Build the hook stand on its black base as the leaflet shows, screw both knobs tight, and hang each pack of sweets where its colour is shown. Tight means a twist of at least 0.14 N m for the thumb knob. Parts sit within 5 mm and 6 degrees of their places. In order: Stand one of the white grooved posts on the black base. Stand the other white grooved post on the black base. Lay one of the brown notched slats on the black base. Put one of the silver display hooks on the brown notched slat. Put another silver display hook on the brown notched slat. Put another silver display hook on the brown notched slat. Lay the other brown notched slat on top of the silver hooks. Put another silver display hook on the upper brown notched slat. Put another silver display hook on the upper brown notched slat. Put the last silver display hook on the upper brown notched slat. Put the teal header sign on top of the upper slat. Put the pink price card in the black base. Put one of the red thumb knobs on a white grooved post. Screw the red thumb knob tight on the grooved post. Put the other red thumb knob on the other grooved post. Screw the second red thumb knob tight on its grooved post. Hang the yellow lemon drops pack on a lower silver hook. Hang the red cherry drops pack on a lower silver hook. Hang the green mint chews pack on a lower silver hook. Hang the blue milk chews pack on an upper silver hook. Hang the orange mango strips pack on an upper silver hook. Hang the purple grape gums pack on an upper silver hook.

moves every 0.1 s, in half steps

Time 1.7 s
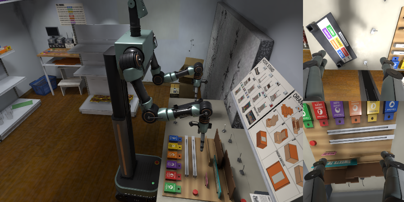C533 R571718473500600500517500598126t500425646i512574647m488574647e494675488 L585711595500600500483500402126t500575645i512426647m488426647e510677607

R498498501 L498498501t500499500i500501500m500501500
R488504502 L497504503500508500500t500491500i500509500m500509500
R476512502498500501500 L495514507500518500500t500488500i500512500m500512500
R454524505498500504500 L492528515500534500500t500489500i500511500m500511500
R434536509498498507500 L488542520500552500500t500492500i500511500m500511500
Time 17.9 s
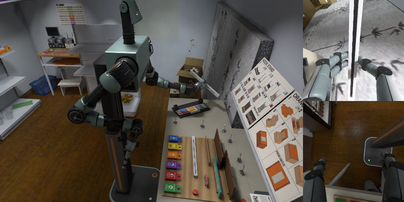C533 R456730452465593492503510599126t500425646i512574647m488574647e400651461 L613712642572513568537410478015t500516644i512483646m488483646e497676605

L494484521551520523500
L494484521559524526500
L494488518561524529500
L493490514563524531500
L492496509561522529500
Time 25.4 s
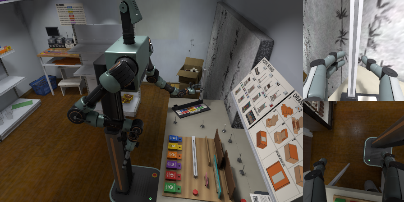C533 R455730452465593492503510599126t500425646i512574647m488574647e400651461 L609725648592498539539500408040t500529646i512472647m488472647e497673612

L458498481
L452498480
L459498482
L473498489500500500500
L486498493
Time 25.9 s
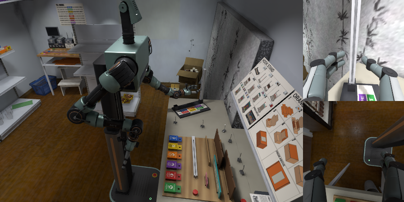C533 R455730452465593492503510599126t500425646i512574647m488574647e400651461 L599725644592498539539500408040t500529646i512472647m488472647e485674613

hold
hold
hold
hold
R510508497497506497500t500501500i500499500m500499500 L488492502492494494500
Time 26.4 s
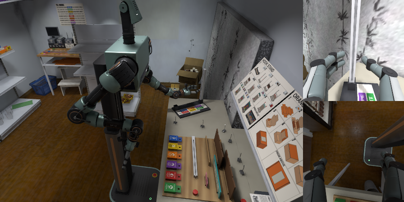C533 R455730452465593492504510599126t500425646i512574647m488574647e400651461 L598725644592498539539499408040t500529646i512472647m488472647e485674613

R526520494496516495500t500510500i500490500m500490500 L473486505481486487500
R546532490491526492500t500512500i500488500m500488500 L448484510470476480500
R562542487488534489500t500511499i500489499m500489499 L428482514461468475500
R579548485487542488500t500508499i500490499m500490499 L406488516451460473500
R592548482488548486500t500506500i500489500m500489500 L394498517447454474500
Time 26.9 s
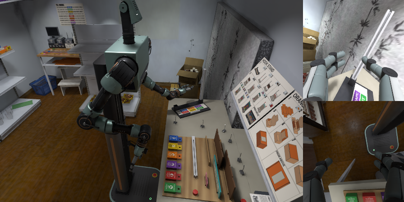C533 R471740449470595492534518592100t500440645i512557646m488557646e411662461 L580722648577500563558461429040t500529646i512472647m488472647e474674612

R599546481487550485500t500506500i500488500m500488500 L385510513448452481500
R602542482487550485500t500506500i500488500m500488500 L385518506449452486500
R605534485490550485500t500507500i500488500m500488500 L388526498451454492500
R606528483493548485500t500508500i500488500m500488500 L389530489454456495500
R606522486493548485500t500509500i500488500m500488500 L391532479456458501500
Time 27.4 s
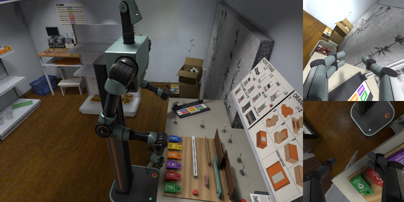C533 R499750445480598495573519566073t500450646i512540647m488540647e433675459 L549729648547528584573434482039t500529646i512472647m488472647e457671610

R607518488493548485500t500509500i500488500m500488500 L392532471456460503500
R610510488496548485500t500509500i500488500m500488500 L392530463455462506500
R609504486497548487500t500509500i500495500m500495500 L396528454458464509500
R610498488497548487500t500511500i500495500m500495500 L400522446458466512500
R610494491497546487500t500512500i500496500m500496500 L403518438458468515500
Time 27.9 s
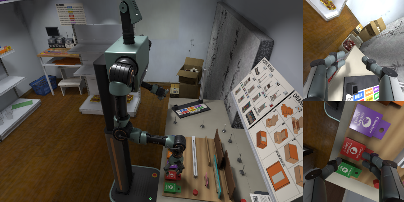C533 R529752441489599497596511526046t500465646i512528647m488528647e456680457 L521737636516564576575443533039t500529646i512472647m488472647e444665609

R610488491498546486500t500508500i500499500m500499500 L406512433459470516500
R606484492500544487500t500507498i500492498m500492498 L411506429460472518500
R597480494501540489500t500503500i500499500m500499500 L411498423460474518500
R577480495501534492500t500507499i500495499m500495499 L417490421460478518500
R557482496501524492500t500514497i500491498m500491498 L418482418461480519500
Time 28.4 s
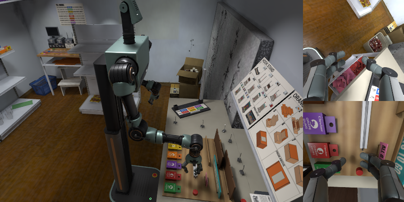C533 R555748439498600499599502490030t500475645i512522646m488522646e477679455 L497737615488587548571473565039t500529646i512472647m488472647e433658607

R537486497500516494500t500501501i500502501m500502501 L422476417463482521500
R516492500500508497500t500496501 L433472423464484520500
Rt500493502 L443470433467488517500
L460476453478492514500
Ri500501500m500501500 L474484469486494509500
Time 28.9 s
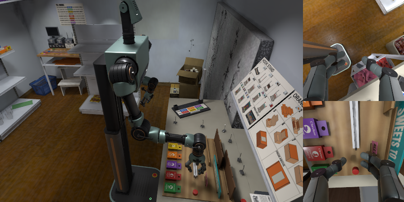C533 R558747439500600500599500485033t500474645i512525647m488525647e481678455 L481731598470593522565503576039t500529646i512472647m488472647e426652606

L487492485493498504500
L495496497
hold
hold
hold
hold
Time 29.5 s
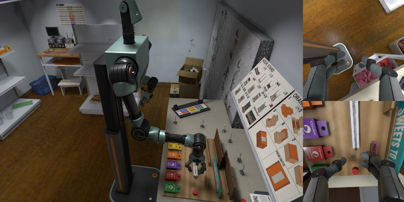C533 R558747439500600500599500485034t500474646i512525647m488525647e481678455 L480730597469593520565505576039t500529646i512472647m488472647e426651606

R497498500 L500500500
L498502501
L498502501
hold
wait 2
B500504500
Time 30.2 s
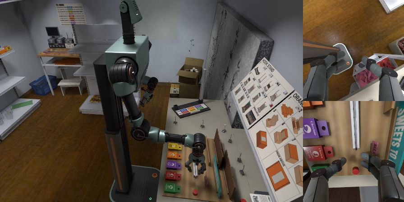C533 R558747439500600500599500485034t500474646i512525647m488525647e481678455 L481730597469593520565505576039t500529646i512472647m488472647e426651607

B499515500
B498530500
R499494508 B498544500
B497553500
B497558500
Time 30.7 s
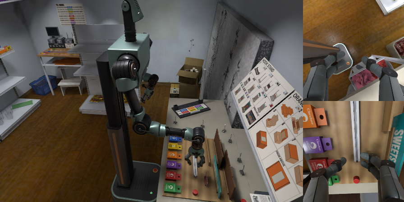C533 R560747456500600500599500485034t500474646i512525647m488525647e483678472 L483730613469593520565505576039t500529646i512472647m488472647e428651624

B497557500
B497551500
B497539500
B498526500
hold
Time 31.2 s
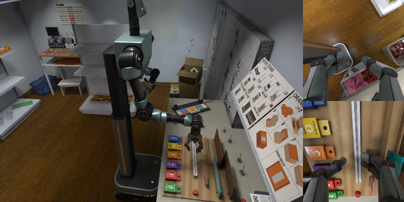C533 R563747481500600499599500485034t500474646i512525647m488525647e485678495 L485731638469593519565505576039t500529646i512472647m488472647e430651647

hold
hold
hold
hold
hold
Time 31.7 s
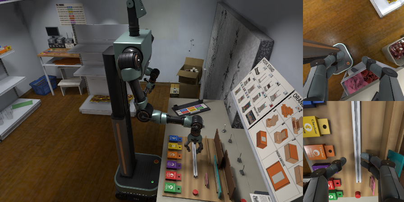C533 R563747479500600500599500485034t500474646i512525647m488525647e485678495 L485730637469593520565505576039t500529646i512472647m488472647e431651647

hold
hold
hold
R500500497
R507500499
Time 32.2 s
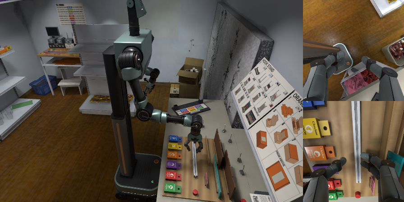C533 R563747480500600500599500485034t500474646i512525647m488525647e486678496 L485730637469593520565505576039t500529646i512472647m488472647e431651647

R514500504502500499500
R512500505
R507498502
hold
hold
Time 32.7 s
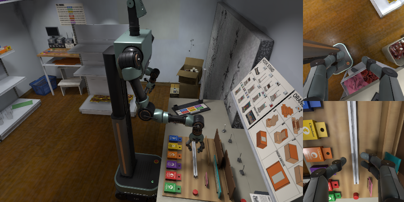C533 R565747481500600500599500485034t500474646i512525647m488525647e488677496 L485730638469593520565505576039t500529646i512472647m488472647e431651647

hold
hold
R500512500500498500500
R502526499
R503536500
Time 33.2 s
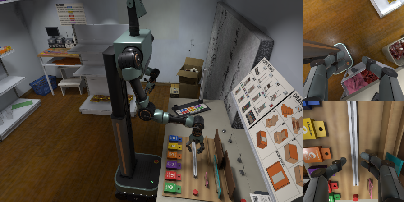C533 R565750480500600500599500486034t500474646i512525647m488525647e489677496 L485730638469593520565505576039t500529646i512472647m488472647e431651647

R502542499500498500500
R502542499
R500540500
R500534500
R500526500
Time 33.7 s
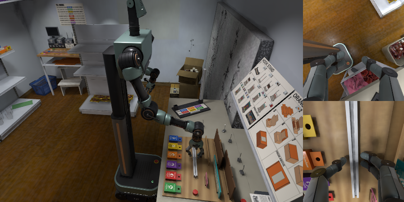C533 R566761480500600500599500487034t500474646i512525647m488525647e493676496 L485730637469593520565505576039t500529646i512472647m488472647e431651647

R498514501
hold
hold
Rt500504500i500495500m500495500
Rt500511500i500489500m500489500
Rt500508498i500494498m500494498
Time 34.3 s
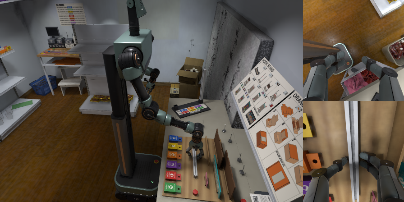C533 R566763480500600500599500487026t500478646i512521647m488521647e494675496 L485730637469593520565505576039t500529646i512472647m488472647e431651647

Rt500502500i500497500m500497500
Rt500503499i500497499m500497499
Rt500515494i500487496m500487496
Rt500526488i500479492m500479492
Rt500530484i500476489m500476489
hold
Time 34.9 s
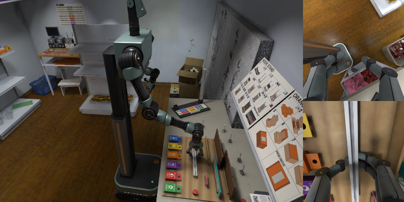C533 R566763480500600500599500487016t500484645i512517646m488516646e494675496 L485730637469593520565505576039t500529646i512472647m488472647e431651647

Rt500528485i500477490m500477490
R499496498t500527486m500478490
R499484498t500526486i500478490
R500470500
R498454501
R498444501
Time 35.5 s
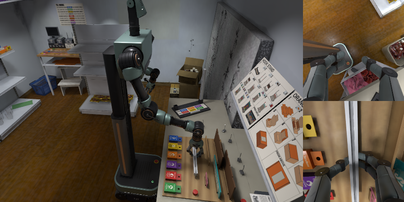C533 R566758480500600500599500487016t500484645i512517646m488516646e492676496 L485730637469593520565505576039t500529646i512472647m488472647e431651647

R498450501
R497462500
R497480500
hold
hold
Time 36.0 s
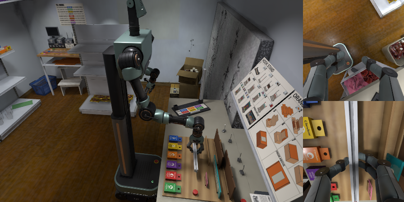C533 R566751480500600500599500487016t500484644i512517646m488516646e489677496 L485730637469593520565505576039t500529646i512472647m488472647e431651647

hold
hold
R506494513506504498500 L507508489494498500500t500501500i500499500m500499500
R512490529516508497500 L516518476490494501500
R520482551526514496500 L531530456483490501500
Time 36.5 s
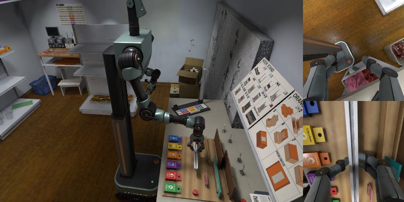C533 R568750485501600507599500483016t500484645i512516646m488516646e490677496 L488733634469594514562509578041t500529646i512471647m488472647e432654647

R527476569535520494500 L543538440474486501500
R536466582542522494500 L556540427469484500500
R538456591546524495500 L565536419464482501500
R538446591548522498500 L572528415464484501500
R535440588551522499500 L577518414464484501500
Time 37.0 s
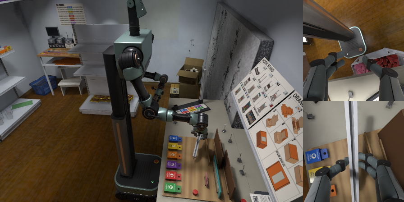C533 R578739508510589544593507464016t500484644i512517646m488516646e494675497 L505743612467593482551533580041t500530646i512471647m488471647e447667640

R533434582550520500500 L578508413464484501500
R532428578549520503500 L578500416464486501500
R532420575551518504500 L581492416462486501500
R528416568551514504500 L579484420464488501500
R524410563551512504500 L579474423464488501500
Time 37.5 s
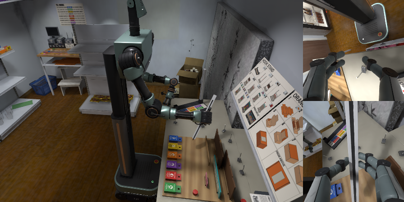C533 R587719528517562576586528457016t500484644i512517646m488516646e499674498 L526741589469581450540559570041t500530646i512471647m488471647e466677633

R522408557549510506500 L577466424464488501500
R520402551550508507500 L579458426466490503500
R519398544549506508500 L578454429467492501500
R515396537550504510500 L578448431467492501500
R511392532550502510500 L576442435467492501500
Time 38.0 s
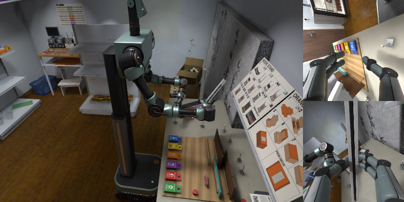C533 R593692541519525595580552470016t500484644i512517646m488516646e503672499 L548729569472560425533579552041t500530646i512471647m488471647e484680627

R508392525550500510500 L573436441467492501500
R507388520550498510500 L573428441466494503500
R505388512550496510500 L569424445469496503500
R501386504550494510500 L568420448469496503500
R499386496550490510500 L568418450469496503500
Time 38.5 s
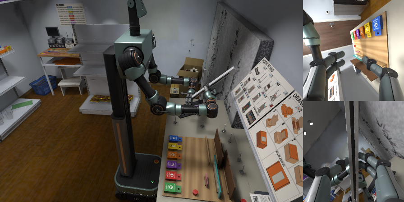C533 R595662544516482597575567500016t500484644i512517646m488516646e506670500 L567709553475535410528592527041t500530646i512471647m488471647e502679620

R495388488550488510500 L565414453469496503500
R493390482549486508500 L559410458469498503500
R489390475550484507500 L557406462469498503500
R487390466550480507500 L556402464469498503500
R485398460549478506500 L551402467470500505500
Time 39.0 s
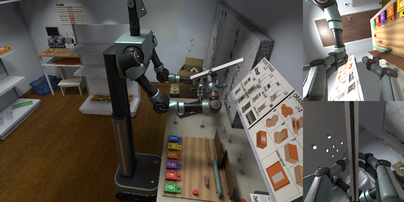C533 R593633537505442581566563541016t500484644i512517646m488516646e510668502 L584684542475507403525597500041t500530646i512471647m488471647e518674614

R483404455548476504500i500477489 L552396469470502505500
R484418453542478504500 L549396474470502505500
R486436459535482502500 L546394477470502505500
R488454471527486501500 L543392479471502506500
R490472485516492500500 L541388484471502506500
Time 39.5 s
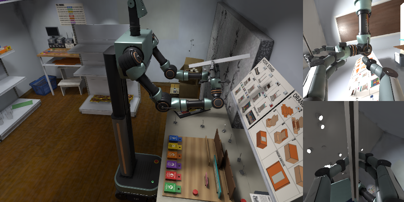C533 R590615526495419559555547569016t500484644i512517646m488516646e513666503 L597656536473480406519595474041t500530646i512471647m488471647e533665608

R492486494 L537388487473502505500
R494494500502498499500t500527486i500476490m500477490 L533386490470504505500
L532386491471506506500
L529392494474506506500
L523398496475504505500
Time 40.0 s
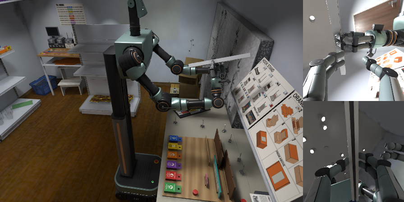C533 R590615526494418557554546570016t500484644i512517646m488516646e514666503 L607626533471456415513586450041t500530646i512471647m488471647e545653603

L516418500480504504500
L508440501486504502500
L501466502493502501500
L498484501
Rt500526487i500477490
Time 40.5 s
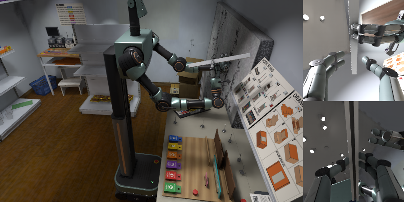C533 R590615526494418557555546570016t500484644i512517646m488516646e514666503 L609615533469448420510581443041t500530646i512471647m488471647e549647601

hold
hold
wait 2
R494494502 L493496504
hold
hold
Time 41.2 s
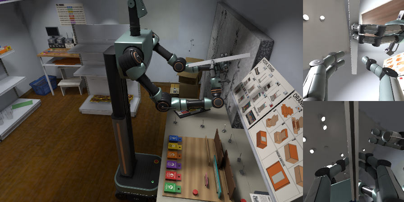C533 R590615526494418557555546570016t500484644i512517646m488516646e513666503 L609615533470448420510581443041t500530646i512471647m488471647e549647601

hold
L490490488501502504500
L484482472502504509500
L478474461504504507500
L477470457
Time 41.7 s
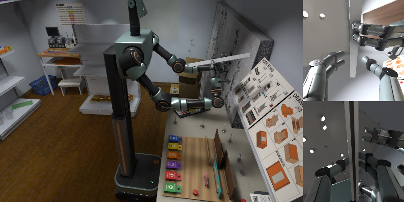C533 R590615526494418557555546570016t500484644i512517646m488516646e513666503 L607612529470448420506583444041t500530646i512471647m488471647e547648598

L481474461501500502500
L485480470
L490488485
hold
hold
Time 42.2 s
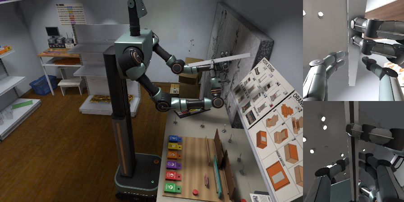C533 R589615526494418557555546570016t500484644i512517646m488516646e513666503 L604608522471448420505583445041t500530646i512471647m488471647e546648594

hold
L497496503
Lt500491500i500509500m500509500
Lt500488500i500513500m500512500
Lt500487500i500513500m500513500
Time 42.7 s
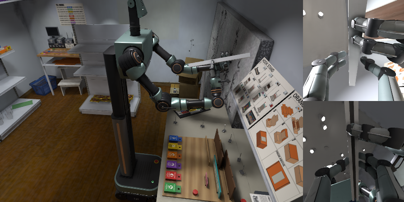C533 R589615526494418557555546570016t500484644i512517646m488516646e513666503 L604608522471448420505583444029t500523646i512477647m488477647e546648594

Lt500496499i500504499m500504499
Lt500487495i500510496m500510496
Lt500479490i500516493m500516493
Lt500474487i500520492m500520492
Lt500473486i500521491m500521491
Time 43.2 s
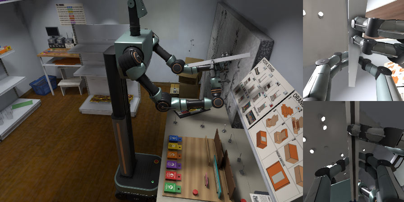C533 R590615526494418557554546570016t500484644i512517646m488516646e513666503 L604608522471448420505583444015t500516645i512484646m488484646e546648594

Li500521491m500521491
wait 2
Rt500513495i500488496m500488496
Rt500499500i500499500m500499500
Rt500498500i500501500m500501500
Rt500497500i500502500m500502500
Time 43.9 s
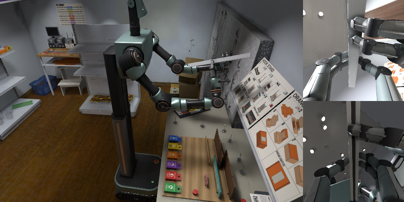C533 R589614526494418557554546570020t500482645i512519647m488518647e514666503 L604608522471448420505583444015t500516645i512484646m488484646e546648594

Rt500497500i500503500m500503500
Rt500492500i500507499m500508499
Rt500491500i500509499m500510499
Rt500493501i500507500m500509500
Ri500503501m500504501
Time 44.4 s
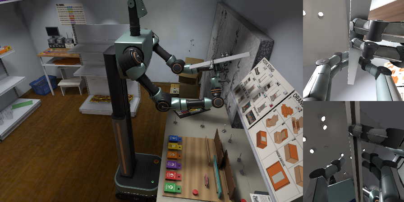C533 R589614526494418557555546570039t500472645i512528646m488529646e514666503 L604608522471448420505583444015t500516645i512485646m488484646e546648594

Rt500498501 Lt500475486i500519492
Rt500499500m500499500
hold
hold
Lt500473485i500520491m500522490
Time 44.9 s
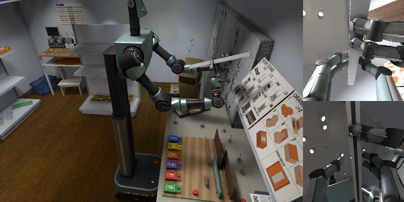C533 R589614526494418557555546570040t500471645i512528647m488528647e514666503 L604608522470448420505583444015t500516644i512485646m488484646e546647594

R497502497
R497512490
R499526480
R501542470
R502550465
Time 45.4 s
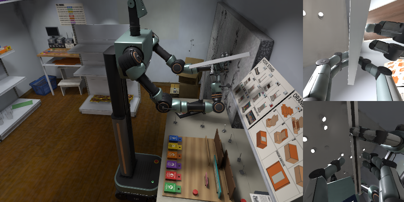C533 R590622521494418558555546570040t500471645i512528647m488528647e514665500 L604608522470448420505583444015t500516644i512485646m488484646e546647594

R499550464
R498542470
R499528480
R498516488
hold
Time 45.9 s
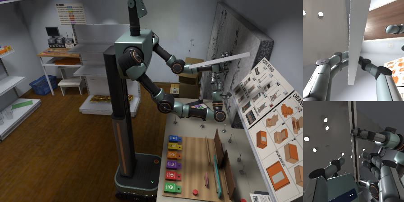C533 R591631514494418557555546570040t500471645i512528647m488528647e517663495 L604608522470448420505583444015t500516644i512485646m488484646e546648594

R496498501
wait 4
R497498503
hold
hold
R492510512494500502500
R482526523487500503500
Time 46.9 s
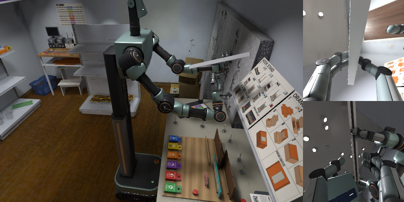C533 R591632515495419559554547570040t500471645i512528647m488528647e516663495 L604608522470448420505583444015t500516644i512485646m488484646e546647594

R473546533478498505500
R464564541471498506500
R455578549465498508500
R449586551461498509500
R445590549461498509500
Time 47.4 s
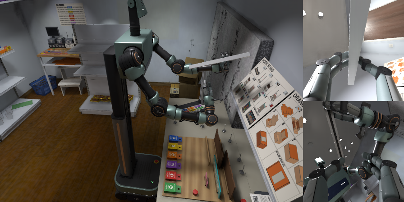C533 R581650526499437578549567555040t500471645i512528647m488528647e505670496 L604608522470448420505583444015t500516644i512485646m488484646e546648594

R444592545461496509500
R443594541461496509500
R440594538458496509500
R438590532461496509500
R432592528461496509500
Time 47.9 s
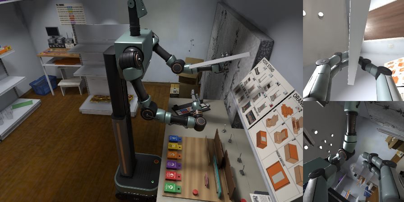C533 R566676537500469595541587528040t500471645i512528647m488528647e489677497 L604608522470448420505583444015t500516644i512485646m488484646e546647594

R430588522460494508500 Li500521491m500523489
R427588519460494508500
R425586514461494509500
R421588509460494508500
R419584503460494508500
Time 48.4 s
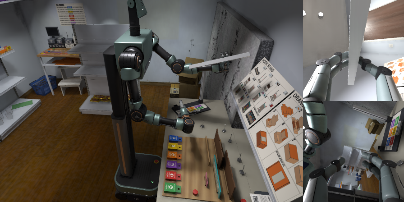C533 R547701542497504600532595497040t500471645i512528647m488528647e473680498 L604608522470448420505583444015t500516644i512485646m488484646e546647594

R415582499458494509500
R415576493458492509500
R412572488457492508500
R409570482457492508500
R408564475457490508500
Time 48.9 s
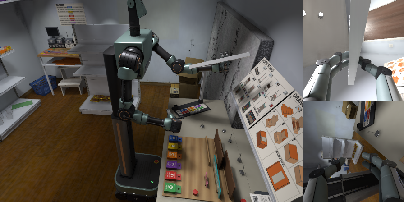C533 R524723539489541590526589462040t500471645i512528647m488528647e454679499 L604608522470448420505583444015t500516644i512485646m488484646e546647594

R406558469457490508500
R404552464455490506500
R401544458454490507500
R402536452454488507500
R402526446454488507500
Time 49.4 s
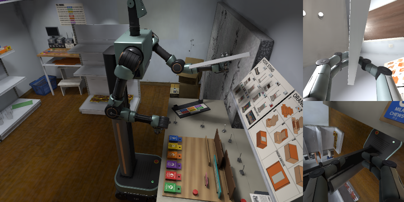C533 R499737527478573565525569432040t500471645i512528647m488528647e435674501 L604608522470448420505583444015t500516644i512485646m488484646e546647594

R403518441453486506500
R406506435450486506500
R409494430450486506500
R411482426451486504500
R417472423451484504500
